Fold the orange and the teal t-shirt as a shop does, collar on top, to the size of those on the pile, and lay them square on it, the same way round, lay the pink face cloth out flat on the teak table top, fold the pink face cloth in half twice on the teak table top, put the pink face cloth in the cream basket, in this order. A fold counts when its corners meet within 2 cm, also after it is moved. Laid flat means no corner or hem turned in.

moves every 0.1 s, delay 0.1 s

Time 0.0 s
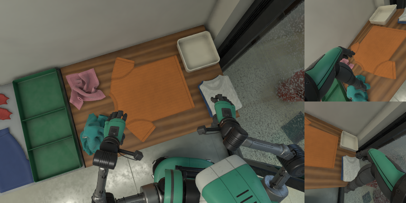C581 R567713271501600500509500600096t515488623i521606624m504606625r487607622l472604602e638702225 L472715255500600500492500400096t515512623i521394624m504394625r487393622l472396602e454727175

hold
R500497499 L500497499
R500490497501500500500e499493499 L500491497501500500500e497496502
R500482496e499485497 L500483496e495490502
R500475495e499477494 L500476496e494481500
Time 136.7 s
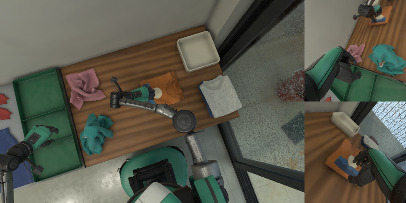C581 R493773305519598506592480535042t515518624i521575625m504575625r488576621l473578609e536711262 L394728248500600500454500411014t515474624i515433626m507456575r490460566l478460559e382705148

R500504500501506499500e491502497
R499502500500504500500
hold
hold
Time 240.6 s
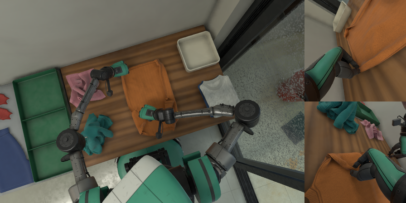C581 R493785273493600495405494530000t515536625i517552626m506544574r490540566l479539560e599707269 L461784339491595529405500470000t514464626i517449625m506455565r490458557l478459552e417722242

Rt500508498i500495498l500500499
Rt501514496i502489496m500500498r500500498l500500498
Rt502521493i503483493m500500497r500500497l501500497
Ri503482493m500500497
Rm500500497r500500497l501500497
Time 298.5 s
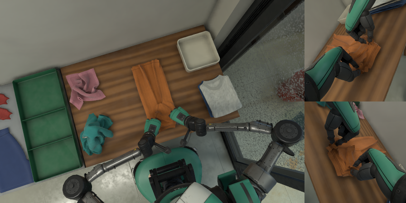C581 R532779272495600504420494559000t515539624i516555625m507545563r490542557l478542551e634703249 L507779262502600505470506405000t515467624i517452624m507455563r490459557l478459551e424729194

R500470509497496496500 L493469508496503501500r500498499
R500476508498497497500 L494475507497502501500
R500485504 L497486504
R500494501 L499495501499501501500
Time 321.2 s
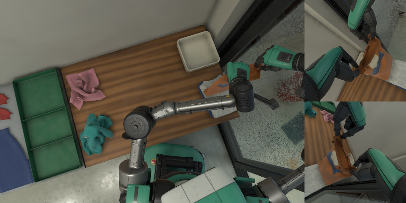C581 R607690315496599513413490548000t516539624i516555625m507545563r490543556l478542551e649682227 L578689304496599512467510406000t514467624i517452624m507455562r490457556l478459551e493674260

R498500502
hold
hold
hold
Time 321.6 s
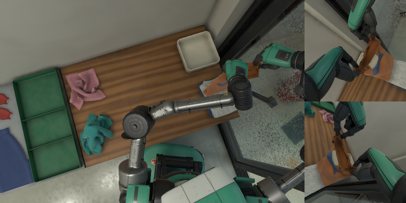C581 R606690316496599513413490548000t516539624i516555625m507545563r490543556l478542551e648682229 L577689305496599513467511406000t514467624i517452624m507455562r490457556l478459551e492674260

hold
L500500500
hold
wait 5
R500496501 L500495501
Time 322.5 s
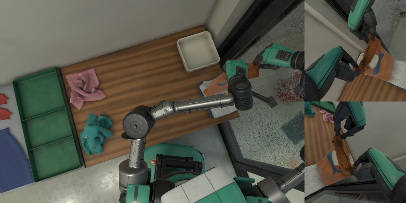C581 R606690316496599513413490548000t516539624i516555625m507545563r490543556l478542551e648682229 L578689305496599513467511406000t514467624i517452624m507455562r490457556l478459551e493674260

R500491503 L500491502
R500487504501500500500 L500487504501500500500
R500486505 L499486505e504491495
R500487505501500501500 L500486505501500500500
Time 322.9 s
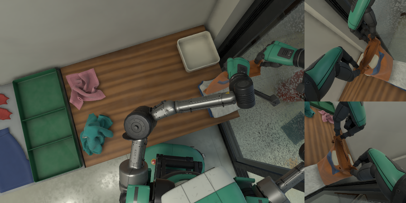C581 R606687317496599514413490548000t516539624i516555625m507545563r490543556l478542551e646680230 L578685306496599514467511406000t514467624i517452624m507455562r490457556l478459551e494673259

R500489504 L500489503501500501500
R500493502501500500500 L500493502
L500497501501500500500
hold
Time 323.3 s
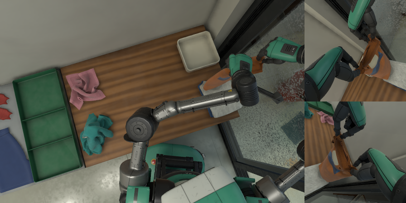C581 R606683319495599515413489548000t516539624i516555625m507545563r490543556l478542551e643679232 L578681308495599514467512406000t514467624i517452624m507455562r490457556l478459551e495670258

hold
hold
hold
hold
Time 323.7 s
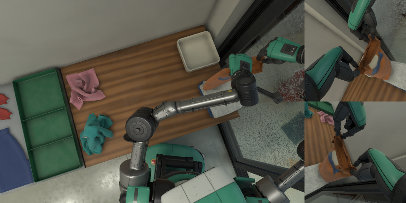C581 R606683319495599515413489548000t516539624i516555625m507545563r490543556l478542551e644679232 L578682308495599515467513406000t514467624i517452624m507455562r490457556l478459551e495670258

hold
hold
hold
hold
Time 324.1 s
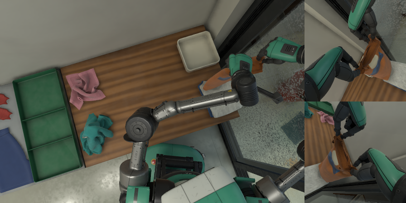C581 R606683319495599515413489548000t516539624i516555625m507545563r490543556l478542551e644679232 L578682308495599515467513406000t514467624i517452624m507455562r490457556l478459551e495671258

hold
R500499500
R498499503e496495502 L498499503
R497500508 L496500507
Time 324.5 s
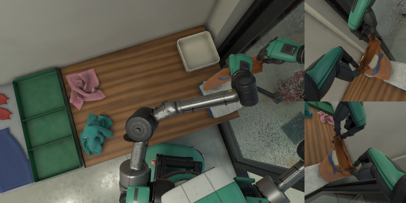C581 R606683319495599515413489548000t516539624i516555625m507545563r490543556l478542551e643679232 L578682308495599515467513406000t514467624i517452624m507455562r490457556l478459551e495671258

R495500512 L494500512
R494501515 L494500515
R493500516 L494500516
R493500515 L494500515
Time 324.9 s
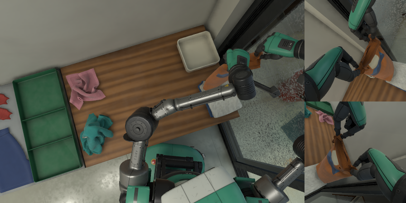C581 R604683324495599515413489548000t516539624i516555625m507545563r490543556l478542551e639677235 L576682313495599515467512406000t514467624i517452624m507455562r490457556l478459551e495671258

R494500513 L494500513
R496500510 L495500510
R498500506 L497500506
hold
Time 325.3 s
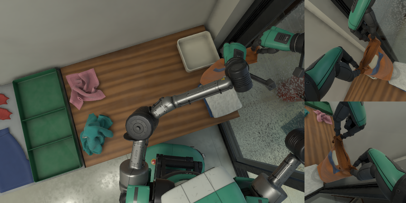C581 R602684329495599515413489548000t516539624i516555625m507545563r490543556l478542551e632677240 L574682318495599515467512406000t514467624i517452624m507455562r490457556l478459551e495672259

hold
hold
L500499499
hold
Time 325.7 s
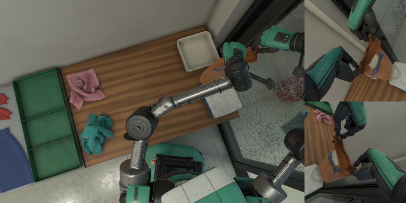C581 R602684329495599515413489548000t516539624i516555625m507545563r490543556l478542551e632677240 L574682318495599515467512406000t514467624i517452624m507455562r490457556l478459551e495672259

L500499499
hold
hold
hold
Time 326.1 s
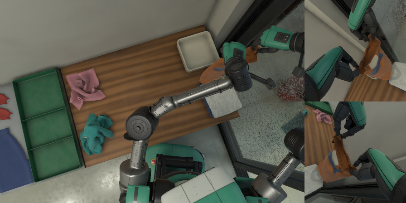C581 R602684329495599515413489548000t516539624i516555625m507545563r490543556l478542551e632677240 L574682318495599515467512406000t514467624i517452624m507455562r490457556l478459551e495672259

R500502499 L500502498
R501505498 L500505498
R502508497 L501508497
R502508496 L502508496
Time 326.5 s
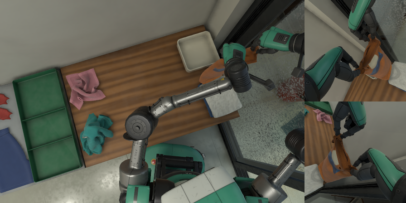C581 R602685329495599515413489548000t516539624i516555625m507545563r490543556l478542551e633677240 L574683318495599515467512406000t514467624i517452624m507455562r490457556l478459551e495673259

R503506494 L503507494
R503504493499500500500 L503505493499500500500
R504503490 L503504490498500500500
R505503487498500500500 L504503487
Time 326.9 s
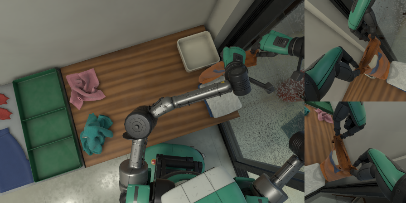C581 R603688327496599514413489548000t516539624i516555625m507545563r490543556l478542551e637679238 L575686315495599514467512406000t514467624i517452624m507455562r490457556l478459551e494674260

R507503484 L506502484498500499500
R508502482498500499500e515500486 L508502482498500499500
R508502480498499499500e515499485 L508503480497500499500e501496498
R508503479497499499500 L508503479
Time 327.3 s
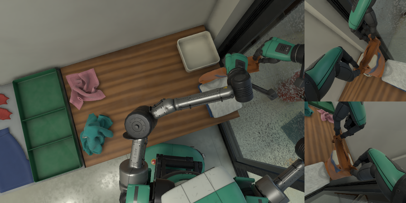C581 R606689320496599512413491548000t516539624i516555625m507545563r490543556l478542551e643680233 L578687309496599512468510406000t514467624i517452624m507455562r490457556l478459551e494674260

R508505480 L507504480498500499500
R507506481498500499500 L508507481497500499500
R507508482497500499500 L507509482
R507510482497500499500 L507510482497500500500
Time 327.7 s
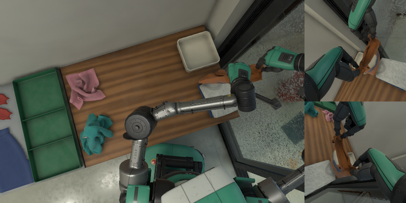C581 R609692312497600509412493548000t516539625i516555625m507545563r490543556l478542551e649681227 L581690301498600508468507406000t514467624i517452624m507455562r490457556l478459551e494673259

R507512483497500499500 L507512482497500500500
R507513483 L507513482497500499500
R507513484498500499500 L506514483498500499500
R507513484497500499500 L505513485498500499500
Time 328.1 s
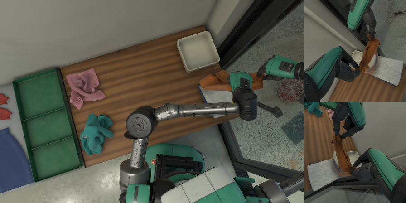C581 R612697305498600506412496548000t516539625i516555625m507545563r490543556l478542551e654684222 L584695294499600505468504405000t514467624i517452624m507455562r490457556l478459551e495675260

R506513486 L505513486498500500500
R505513487498500500500 L505513487498500500500
R505512488498501500500 L505512488498499500500
R504511489 L504511489
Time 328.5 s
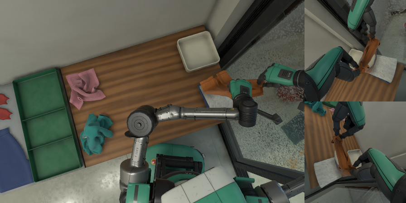C581 R614702300499600503413498548000t516539625i516555625m507545563r490543556l478542551e658688217 L586700288499600503468502405000t514467624i517452624m507455562r490457556l478459551e496677261

R504511490 L503511490
R503511491499500499500 L503511491499500499500
R503510492e504501492 L503510492498500499500
R503509494 L503509493
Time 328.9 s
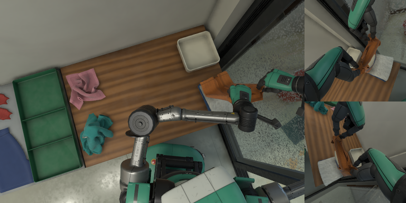C581 R616707296500600501413499549000t516539625i516555625m507545563r490543556l478542551e661690213 L587705284500600501469501405000t514467624i517452624m507455562r490457556l478459551e496679262

R503508494499501500500 L502508494499499500500
R502507495 L502507495
R501504497 L501505497
Le499497499
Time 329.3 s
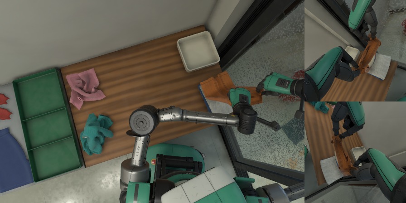C581 R617710294500600500413500550000t516539625i516555625m507545563r490543556l478542551e662691210 L588708282500600500470500405000t514467624i517452624m507455562r490457556l478459551e497680262

hold
hold
L499499499
hold
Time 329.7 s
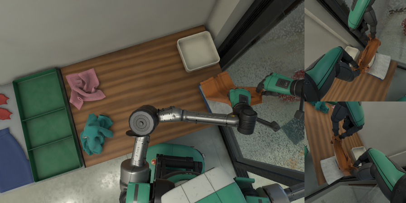C581 R617710294500600500413500550000t516539625i516555625m507545563r490543556l478542551e662691210 L588709282500600500470500405000t514467624i517452624m507455562r490457556l478459551e497680262

hold
hold
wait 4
R501503497 L501503497
R502507493499500500500 L502508493499500500500
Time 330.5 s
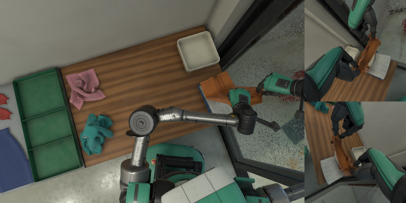C581 R617710294500600500413500550000t516539625i516555625m507545563r490543556l478542551e662691210 L588708282500600500470500405000t514467624i517452624m507455562r490457556l478459551e497679262

R504511490498500499500 L503512491498500500500
R505513490 L504513490
R504514490498500499500 L504514490498500499500
R504515489 L504516489498500499500
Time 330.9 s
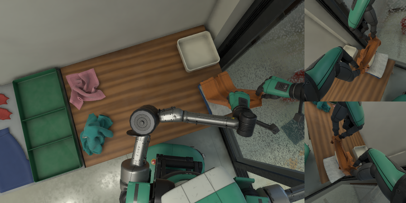C581 R618714290501600498413501550000t516539625i516555625m507545563r490543556l478542551e664693207 L590712279500600498470498405000t514467624i517452624m507455562r490457556l478459551e497681262

R504517489498500499500 L503518489498500499500
R504519489497500499500 L503520489497500499500
R504521489496499499500 L503522490496500499500
R504522489495500498500 L504523491494500498500
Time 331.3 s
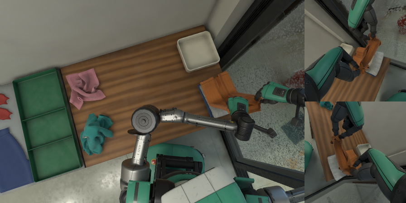C581 R620721286502600495414504550000t516539625i516555625m507545563r490543556l478542551e666696203 L591720275502600495470496405000t514467624i517452624m507455562r490457556l478459551e498685263

R504524490493500498500 L503525491493500498500
R503524492492500498500 L502525493492500498500e497514504
R501523498492500497500 L500524499492500497500
R498521505492500497500e496497515 L497521507492500497500
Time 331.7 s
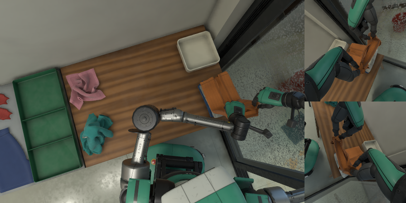C581 R622731282504599487414510549000t516539625i516555625m507545563r490543556l478542551e666698202 L593730271504599486469488406000t514467624i517452624m507455562r490457556l478459551e498691265

R493518516491500497500 L493519517491500497500
R490516524491500497500 L489517525491500497500
R488517528492499497500 L488518528492500497500
R489517528493499497500 L488517529493500497500
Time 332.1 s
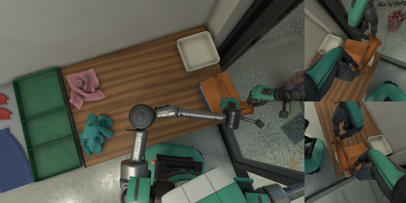C581 R620738287508596475414520548000t516539625i516555625m507545563r490543556l478542551e663697211 L591738276508596475469478408000t514467624i517452624m507455562r490457556l478459551e493698267

R489516527493499497500 L489516528493501497500
R489515526493500498500 L490515527493501497500
R490515525494499498500 L490516526494501498500
R490516524495499498500e474501531 L490516525495500498500
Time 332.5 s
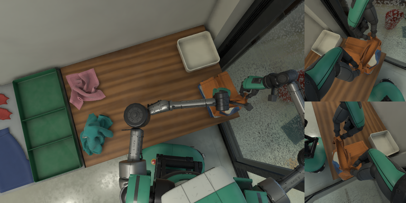C581 R615745297511593464415527544000t516538625i516555625m507545563r490543556l478542551e654697227 L586744288512593465467470411000t514467624i517452624m507455562r490457556l478459551e488704268

R491516522496499498500 L490516523495500498500
R492516520496500499500 L491516521496500498500
R493517517497500499500 L493518518497500498500
R494517516497500499500 L494517516498500499500
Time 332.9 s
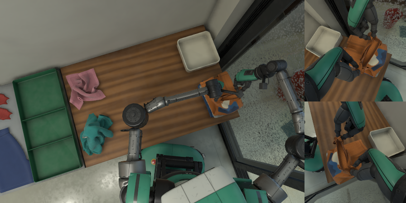C581 R612751306513590458415532541000t516538625i516555625m507545563r490543556l478542551e644699238 L583751297514590458465464413000t514467624i517453624m507455562r490457556l478459551e486710268

R494517514 L494517514498500499500
R495517512498500499500 L495516513498500499500e501505500
R496515511 L495516512498500499500
R496514510499500499500 L496514510498500500500
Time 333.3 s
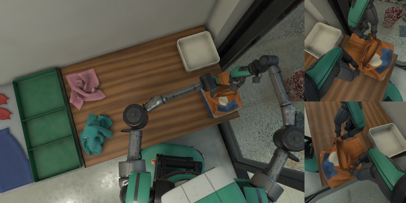C581 R610758312514588455415534540000t516538625i516555625m507545563r490543556l478542551e635703245 L580758303515588455465462415000t514467624i517453624m507455562r490457556l478459551e486713267

R497513509499500499500 L497513508
R497512506499499499500 L498511506499500499500
L498507504
R499502501
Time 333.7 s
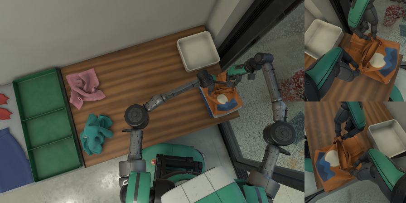C581 R608764316515587453415536539000t516538625i516555625m507545563r490543556l478542551e628707249 L579764306515587453464460416000t514467624i517453624m507455562r490457556l478459551e487716267

R500499500500500500500
hold
hold
hold
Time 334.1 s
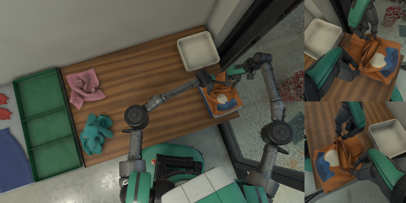C581 R608764316516587453415536539000t516538625i516555625m507545563r490543556l478542551e627707250 L579764307516586452464460416000t514467624i517453624m507455562r490457556l478459551e487716267

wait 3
R499505505 L498505504501500501500
R498511509501500500500 L495511508502500501500
R497515512502500501500 L494515510502500501500
R498514511503500501500 L494513510502500500500
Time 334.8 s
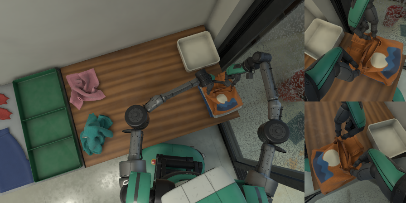C581 R608766318515587453415536539000t516538625i516555625m507545563r490543556l478542551e623709252 L578766308515587453464461415000t514467624i517453624m507455562r490457556l478459551e487717267

R499508507 L497508506
hold
hold
hold
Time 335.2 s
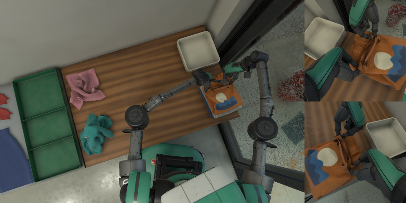C581 R607770321514588455415534540000t516538625i516555625m507545563r490543556l478542551e615712254 L577770311515588455464462415000t514467624i517453624m507455562r490457556l478459551e487718267

R500500500
hold
L499500500
L499500501
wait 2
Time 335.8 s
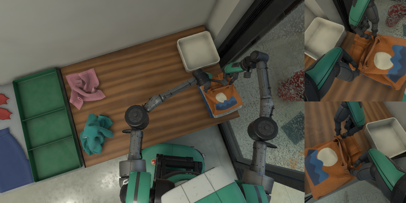C581 R607770321515588455415534540000t516538625i516555625m507545563r490543556l478542551e615712254 L577770311515588455464462414000t514467624i517453624m507455562r490457556l478459551e487718267

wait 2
R499500500 L500500501i504520490
R498500501t501515494i502488495m500500502r500499502l500499501 L501500502t502485495i502512494m500501502r499501502l500500501
R497500501t500501498i500500499m500497504r500496504l501498505 L501500503t501496499i499496500m500501506r500503504l501501505
R497499501t500491500i499510501m500499509r500498508 L501499503t500505500i497483501m500503509r500502506
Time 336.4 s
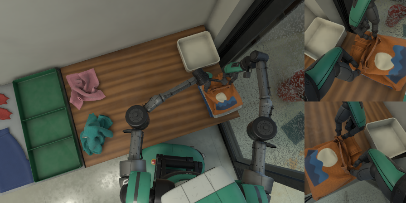C581 R607770322515588456415534540000t516538625i516555625m507545564r490542557l478541552e614712254 L577770312515588455464462414000t515466624i521452625m507456564r490457557l478459551e488718267

R496499501t500489500i499511501m500499505r500499505l501499506 L502499503t500507501i494481501m500501508l501502507
R496499501t499489501i498511501m500500503r500500503l500499504e482504505 L502499503t500508501i496484500m500500506r500500503
R496500501t499495500i499504500m500500502r500500502 L501500503t500504501i498494500m500500502r500500502
R496501500r500500502l500500502 L501500503t500501500i500499500m500499502r500500502l500500501
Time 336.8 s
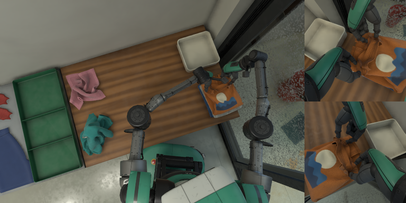C581 R605770322514588456415534540013t515527625i515567626m507543570r490540563l479539558e611713255 L577770313515588455464462415013t515473624i515433625m507457573r490459563l479461559e490718267

Rm500500502r500500502 Li500501500r500500502
R499499500m499500502r500500502e504499500 L501499501r500500502
Rm499500502e505499499 Li500501500
Lr500501501
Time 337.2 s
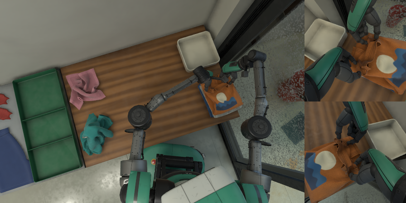C581 R605770322515588456415534540013t515527624i515567625m506543573r490540566l479539560e609713255 L578770314515588455464462415013t515473624i515433625m507456575r490459565l479461559e490718267

hold
Ri500499500
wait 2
R500500502502500501500e507498499 L499500501503500501500
R499500505504500501500e515497497 L498500503505500502500
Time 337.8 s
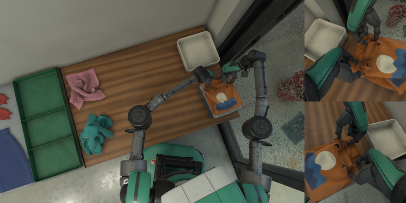C581 R604770322515588456415534540013t515527624i515567626m506543574r490540566l479539560e610713255 L578770314515588455464462415013t515473624i515433625m507456575r490460566l479461559e491718267

R499500506506500502500e521496495 L498500506506500502500
R497500507507500503500e522496493 L498500507507500502500
R497499508509500503500 L497500508509500503500
R496500509510500503500 L496501508510500504500
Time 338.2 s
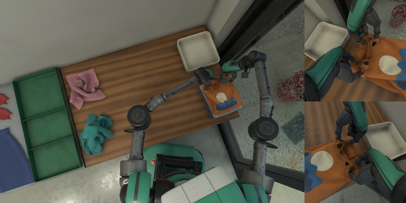C581 R604770325512592462414529542013t515527624i515567626m506543574r490540566l479539560e617711253 L577770317513592462465468412013t515473624i515434625m507456575r490460566l479461559e490717267

R496499511511501504500 L495499511510499504500
R495500512511500504500 L495499512511500503500
R494500514511500504500 L494499515512500503500e497493501
R493499516511500504500 L493499517512500504500
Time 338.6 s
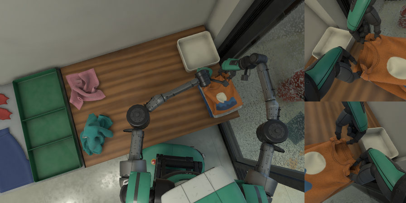C581 R602771330508597475413519546013t515527624i515567626m506543574r490540566l479539560e624711251 L575771322508597476467479408013t515473624i515434625m507456575r490460566l479461559e489716267

R493498516512500504500 L493498516512500504500
R495498514512500504500 L494498512511500504500
R497495510510500503500 L495494507509500503500
R498491505508500502500 L494489503507500502500
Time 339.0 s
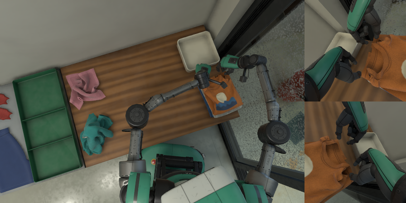C581 R599770336503600491412507548013t515527624i515567626m506543574r490540566l479539560e627712250 L572770328503600492467493406013t515473624i515434625m507456575r490460566l479461559e488714267

R499483502506500502500 L491482500506500502500
R499476501505500502500 L489477497505500502500
R500472501504500502500 L489473496504500501500
R500472500503500501500 L489473496503500501500e487484500
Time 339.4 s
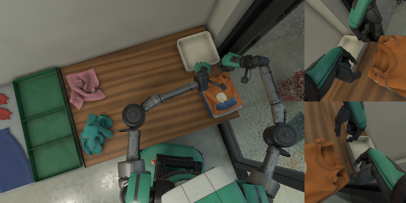C581 R599764338500600500412500548013t515527624i515567626m506543574r490540566l479539560e632710247 L569764329500600501468501405013t515473624i515434625m507456575r490460566l479461559e484710268

R500474500503500501500 L490475497502500501500
R499477500 L492479497502500501500
R500487500501500501500 L495487498
hold
